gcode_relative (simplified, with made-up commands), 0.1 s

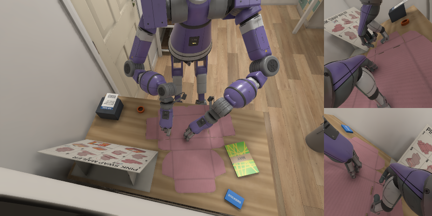R 453 -159 45, -1 2 -100, 98 -19 -1, 23, tips 16 21 106, 17 73 108, 6 44 74, -10 40 66. L 467 -24 15, 1 -1 -100, -36 93 -1, 96, tips 15 13 123, 21 -106 124, 5 -105 124, -13 -107 122. Base. Camera 813 -128 828, -53 -8 -84, 1 99 -10

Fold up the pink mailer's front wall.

T1 G91 G1 X-20.6 Y3.2 Z1.1 A-0.4 B-1.8 C2.1 S22.9
